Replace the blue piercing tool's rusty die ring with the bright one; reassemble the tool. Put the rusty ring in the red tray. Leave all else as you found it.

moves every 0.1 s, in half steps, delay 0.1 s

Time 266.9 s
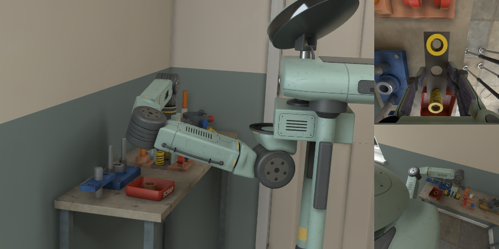C512 R483630749500600500597500475047e474589661

R422438488e515456493
R421438489e514462500
R421440489e510472510
R421442489
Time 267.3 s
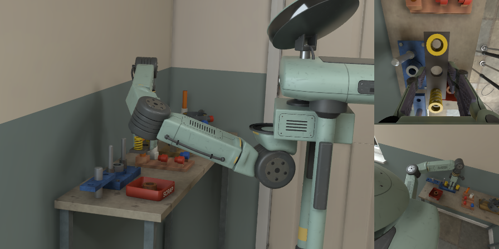C512 R465618746500600500597500475047e476582660

R424450489
R436472491
R450498493
R472514497
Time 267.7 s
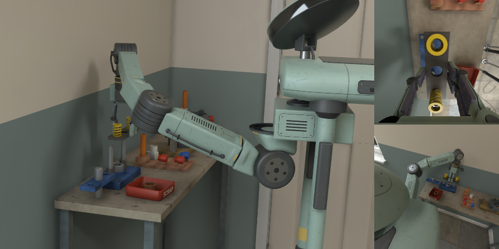C512 R449609744500600500597500475047e477578664

R489518500
R499510499
R501502499
R503496500500502500500
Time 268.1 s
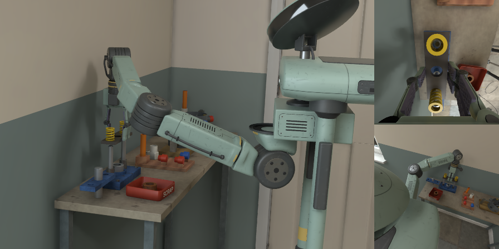C512 R445613744500600500597500475047e476580664

hold
hold
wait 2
R500502500
R500510500
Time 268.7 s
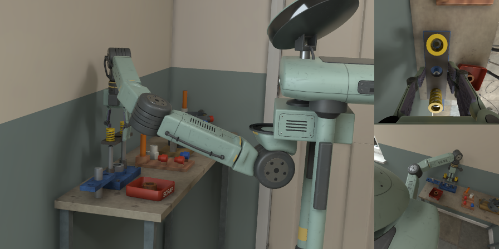C512 R446613744500600500597500474047e476580664

R500518500
R501518499
R501522499
R501526499
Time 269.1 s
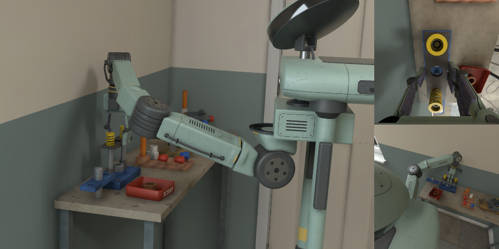C512 R446617744500600500597500474047e476582663

R500538500
R500548500
R500550500
R500540500
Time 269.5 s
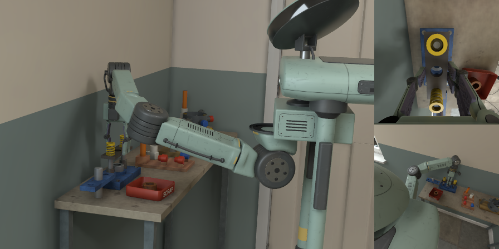C512 R446626744500600500597500474047e474587661

R501524499
R501516499
hold
R500502500
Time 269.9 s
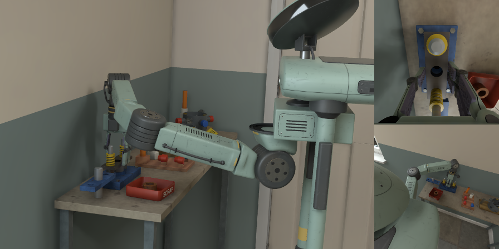C512 R446633744500600500597500474047e473590660

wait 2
R500504500500498500512
hold
R500502500500500500500
R499496499
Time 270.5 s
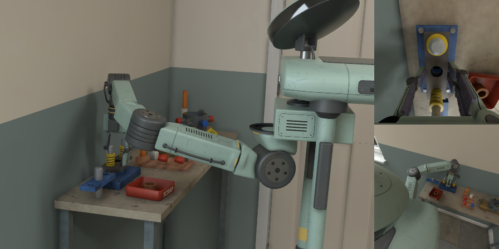C512 R446633744500600500597500475052e473590660

R500484500
R500470500500498500500
R500446500501490501500
R500426500506480503482
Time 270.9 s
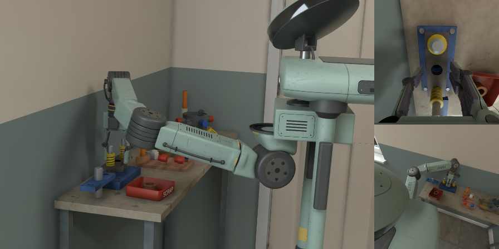C512 R446630744500600500597500475060e474589660

R500418497511462506500
R497428489514448508500
R494450469516442510500
R490474448517440508500
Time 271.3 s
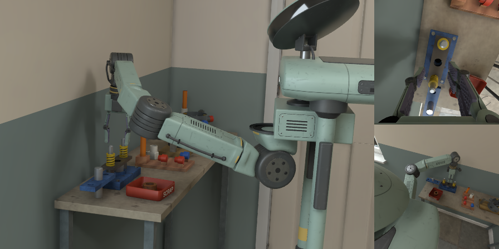C512 R445614743495600506600505501048e477580657

R487496428517438508500
R484506417517438508500
R486510414514440508500
R485512415514442508500e536508412
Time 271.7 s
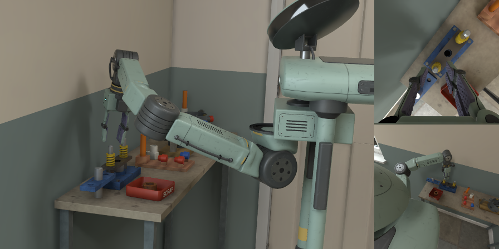C512 R443612728483598514588509546042e483578638

R484514411516442507500
R484514408516442507500
R487518417514442508500
R488524427514442508500
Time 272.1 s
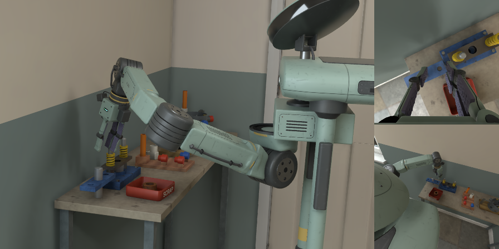C512 R440615709471594515560506580042e492580620

R491524455513452507500
R494520477509464506500
R499510493504482501500
hold
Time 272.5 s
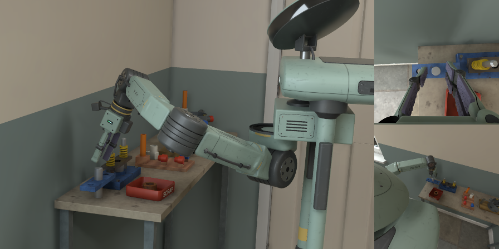C512 R438619699460591511528500596042e499580611

R500500500
hold
hold
hold
R500512500
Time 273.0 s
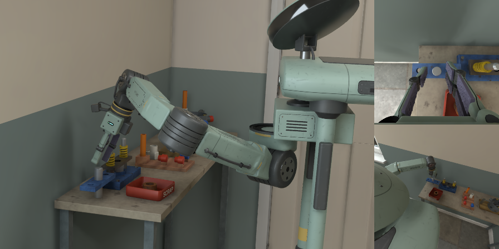C512 R438620698460591511526500597042e499580611

R500526500
R500540500
R500546500500502503500
R500540500
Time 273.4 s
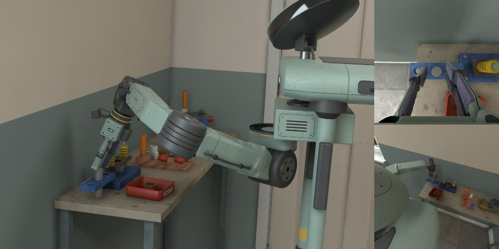C512 R438626698460591511526500597042e498582610

R500526500500502500460
R500514500500500500460
R500506500500500500460
R500502500
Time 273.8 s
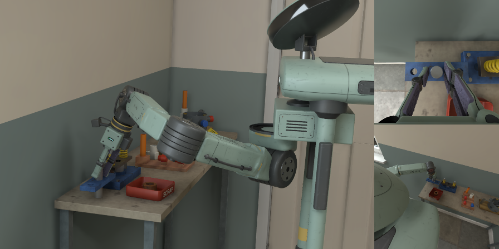C512 R438631698460591511527500596030e498584609

hold
hold
hold
hold
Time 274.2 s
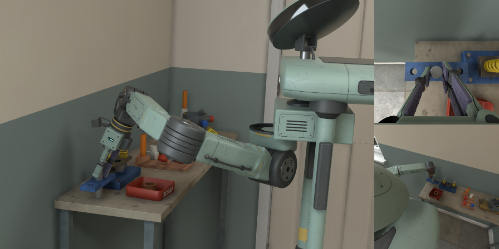C512 R438631698460591511527500596024e498585609

hold
R500488500
R500474500
R499442501
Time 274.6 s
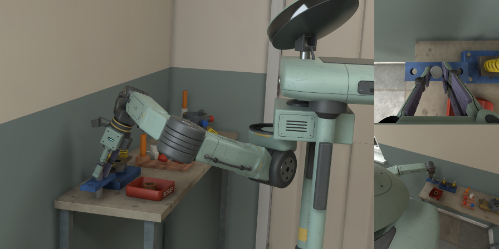C512 R438631698461591511527500596024e498584609

R501412501e502476510
R503386503e490490516
R504378507e487482524
R507390530e489460540
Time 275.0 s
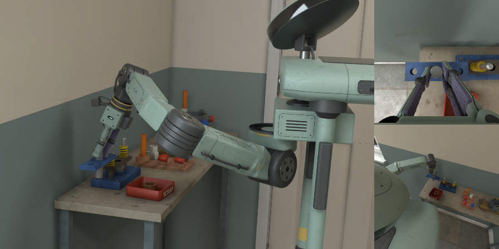C512 R438612699461591511527500596024e497581611

R512406556e484452557
R519434583e461478574
R524460602e456486585
R524476610e467476588
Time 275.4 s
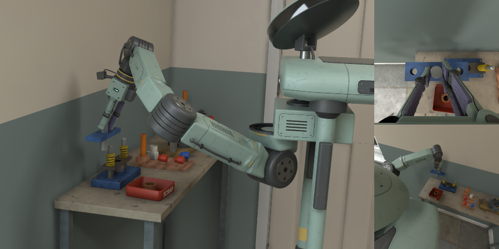C512 R441596712461591511527500596024e492574623

R525480611e473476591
R525492606e465500592
R522510595e468514581
R516536569
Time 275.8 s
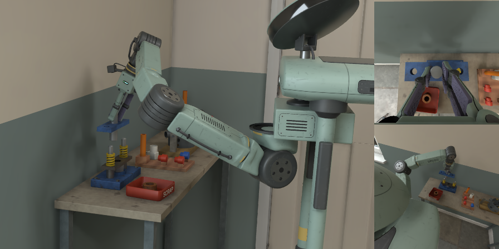C512 R445595735460591510527501596024e484572643

R510550541
R506546517
R503530503
R503510497
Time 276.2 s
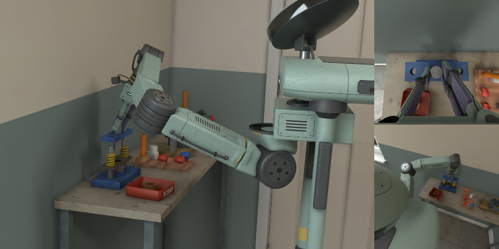C512 R447606744460591511527500596024e480576651

hold
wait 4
R503490500
hold
hold
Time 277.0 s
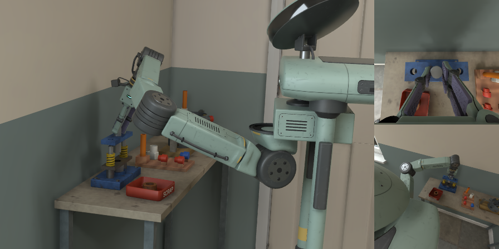C512 R447607743460591511527500596024e480577650

hold
R501500499
R501506499
R501510499
R501512499
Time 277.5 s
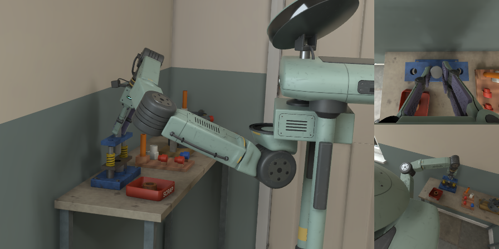C512 R447608743460591511527500596024e479577650

R501512499
R501512499
R503512500
R504512499
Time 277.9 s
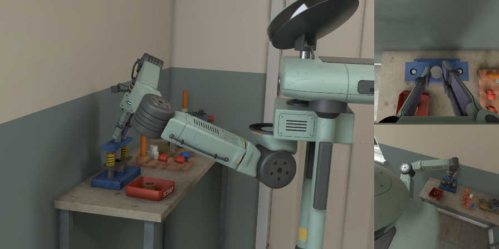C512 R447612743460591511527500596024e479579649

R503510497
R501506499
R501502499
hold
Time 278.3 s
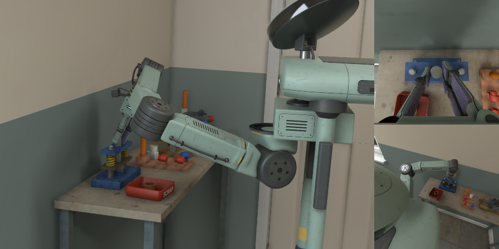C512 R447615743460591511527500596024e478580649

hold
R500506500499500499516
R500504500
R499500499
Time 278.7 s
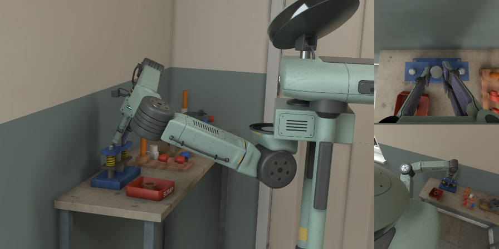C512 R447616743460591510527501596027e478580649

R500494500500500500540
R503484500500500500540
R510476498501500501540
R528462491501500501540
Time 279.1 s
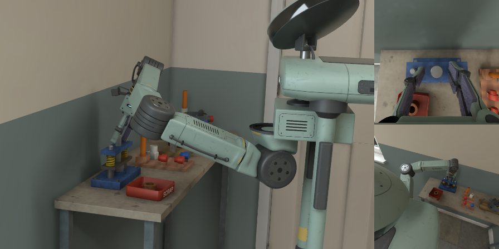C512 R447614743460591510527501596059e479580649

R549450487500498503540
R571446482501498504540
R583450478501498504539e518470484
R579458477
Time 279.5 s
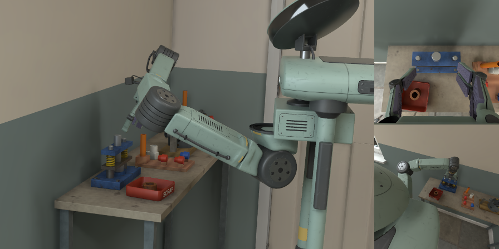C512 R459603740458590511526500597094e482574647

R572464481500500503500
R552474487
R532484493
R514494497
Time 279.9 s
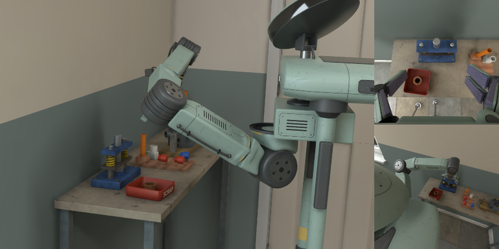C512 R473596736455589512526500597120e485569644

hold
hold
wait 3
R499502501
hold
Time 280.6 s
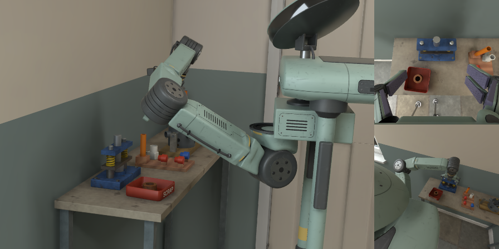C512 R474596736456589511526500597120e486568644

hold
hold
hold
hold
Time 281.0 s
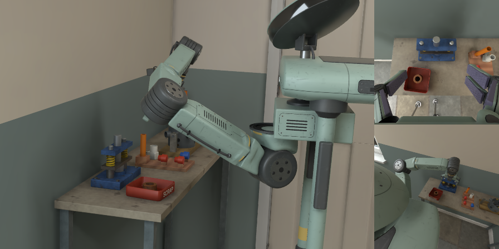C512 R473596736456589511526500597120e486568644

hold
hold
hold
hold
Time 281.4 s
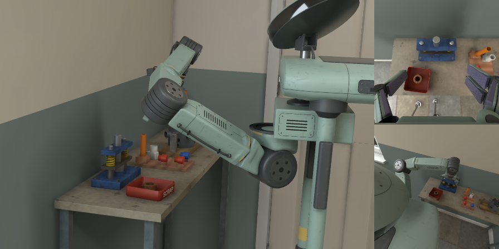C512 R473596736456589511526500597120e486568644

done
